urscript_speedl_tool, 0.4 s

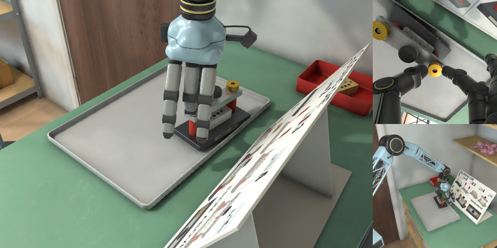R 18 434 615, -1 100 0, -20 0 -98, 24, tips 0 -25 175, 30 96 176, 0 23 178, -30 98 175. Camera 538, 0 63 78, 100 0 0

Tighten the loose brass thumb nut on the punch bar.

speedl(in_tool([0.001, -0.001, -0.014, 0.01, 0.00, -1.60]), a=5)
rq_move(212)
set_thumb([0.000, -0.004, 0.001])
set_index([0.000, 0.000, 0.000])
set_middle([0.000, 0.004, 0.001])
set_ring([0.000, 0.000, 0.000])
